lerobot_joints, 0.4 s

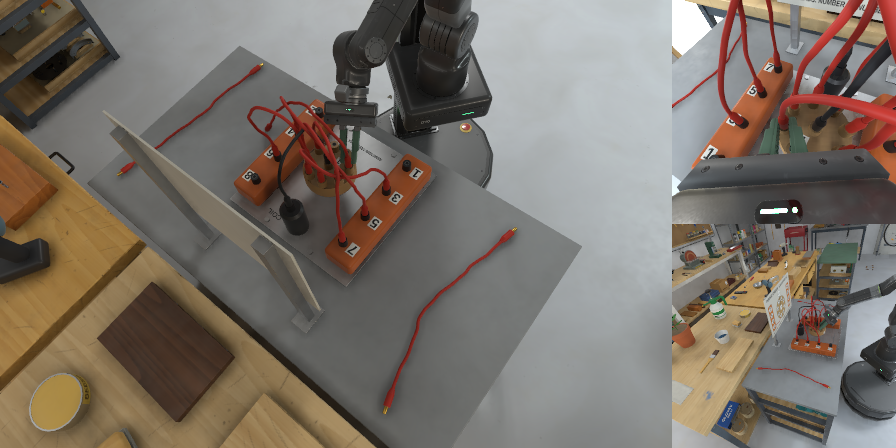R joints 46 14 101 42 29 -58, 414 -329 137, 68 -23 -70, -32 -95 0, 13. Torso joints 343. Base. Camera 970 -370 981, -43 -2 -90, 17 98 -10
{"j1.pos": 45.7, "j2.pos": 14.0, "j3.pos": 101.3, "j4.pos": 41.9, "j5.pos": 28.9, "j6.pos": -57.6, "grip.pos": 12, "t1.pos": 342.6, "forward.pos": 0.0, "left.pos": 0.0, "turn_left.pos": 0.0}

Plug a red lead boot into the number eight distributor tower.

{"j1.pos": 45.5, "j2.pos": 14.6, "j3.pos": 101.5, "j4.pos": 41.8, "j5.pos": 28.6, "j6.pos": -57.6, "grip.pos": 0, "t1.pos": 342.0, "forward.pos": 0.0, "left.pos": 0.0, "turn_left.pos": 0.0}
